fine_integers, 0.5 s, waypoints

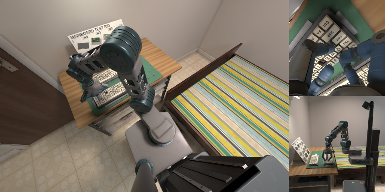R 452 265 60, 11 2 -99, 98 16 12, 19, tips 0 -19 157, 21 0 125, 0 19 158, -21 0 125. Base. Head -26 60. Camera -1 134 657, 45 -22 -87, -43 -90 0
45223,26508,6001,19864,23319,1352,1931,0,-1886,15715,2078,0,12480,0,1945,15798,-2077,0,12480,0,0,0,-4482,10492

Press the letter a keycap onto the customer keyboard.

45292,26499,4792,19826,23306,1463,2714,0,-2736,16053,2113,0,12484,0,1956,15795,-2112,0,12484,0,0,0,-4475,10485
